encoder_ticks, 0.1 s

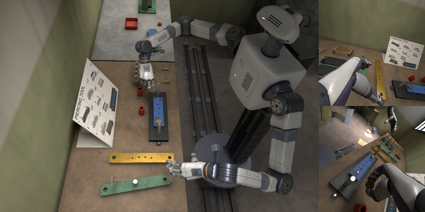R joints 59 60 -63 91 108 -71 -64, 520 -275 146, 1 0 -100, 8 100 0, 21, tips 15 27 124, 24 64 126, 6 64 125, -11 43 56, -22 42 51. L joints 9 39 9 116 72 -70 38, 519 252 229, 7 -77 -64, -100 -9 0, 96, tips 15 12 123, 21 -106 124, 4 -106 125, -13 -107 122, -28 -104 102. Torso joints 732. Base. Camera 788 676 1219, -21 -58 -79, -96 28 4
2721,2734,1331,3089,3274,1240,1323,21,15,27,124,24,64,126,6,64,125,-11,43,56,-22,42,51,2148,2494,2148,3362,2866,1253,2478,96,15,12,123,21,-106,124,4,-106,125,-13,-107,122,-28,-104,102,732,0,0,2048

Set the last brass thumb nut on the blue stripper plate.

2734,2711,1325,3090,3291,1179,1255,6,17,48,117,22,52,122,6,55,122,-11,44,55,-22,42,51,2147,2493,2148,3362,2866,1253,2477,96,15,12,123,21,-106,124,4,-106,125,-13,-107,122,-28,-104,102,733,0,0,2048
